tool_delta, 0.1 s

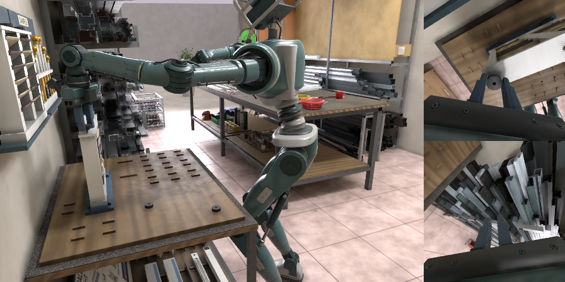R -214 178 1592, -81 57 15, -56 -82 11, 13. L -396 229 927, 1 100 0, 32 0 95, 29. Base. Camera 532, -1 30 95, 100 3 0

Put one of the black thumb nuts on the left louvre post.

R500500500 L500500503500500500494 B500500500
